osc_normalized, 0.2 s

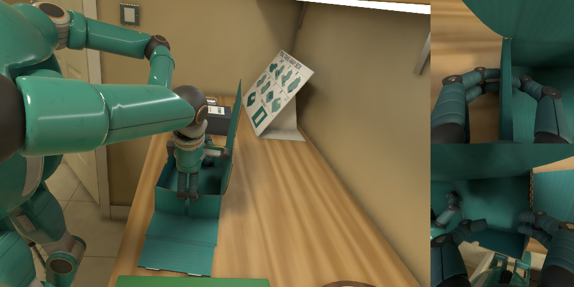R 490 -76 72, 7 38 -92, -2 -93 -38, 46, tips 0 -33 130, 12 30 130, -12 31 131. L 535 111 27, 73 -6 -68, -6 -100 3, 5, tips 0 13 130, 12 -10 129, -12 -10 129. Base. Camera 516 -632 466, 3 89 -46, 99 3 11

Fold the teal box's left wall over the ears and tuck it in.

[0.000, 0.000, 0.000, 0.000, 0.000, 0.000, 0.20, 0.000, 0.000, 0.000, 0.000, 0.000, 0.000, 0.000, 0.000, 0.000, 0.000, 0.000, 0.000, 0.000, 0.000, 0.000, 0.82, 0.000, 0.024, -0.002, 0.000, -0.020, 0.003, 0.000, -0.022, 0.000, 0.000, 0.000, 0.000]
